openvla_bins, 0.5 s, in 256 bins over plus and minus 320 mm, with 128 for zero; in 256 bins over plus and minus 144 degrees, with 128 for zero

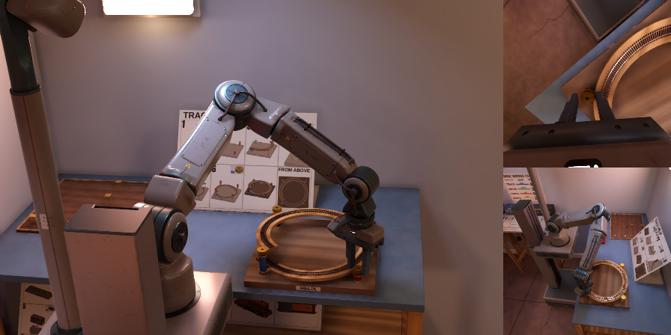R 260 240 1730, 4 90 44, -71 -28 64, 32. Base. Camera 1039, -5 -90 -44

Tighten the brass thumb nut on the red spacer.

128 128 128 126 95 112 75 128 128 128
